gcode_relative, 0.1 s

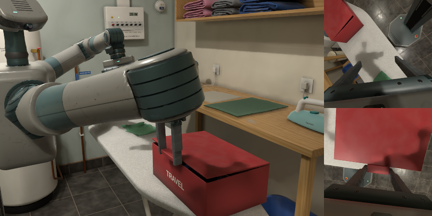R 413 -317 1019, 6 0 -100, 0 -100 0, 80. L 449 131 1102, 7 -26 -96, -86 48 -19, 127. Base. Camera 37 -1008 1369, 44 86 -25, 89 -46 -2

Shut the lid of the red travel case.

T1 G91 G1 X-0.1 Y0.0 Z-1.7 A0.0 B0.0 C0.0 S69.9
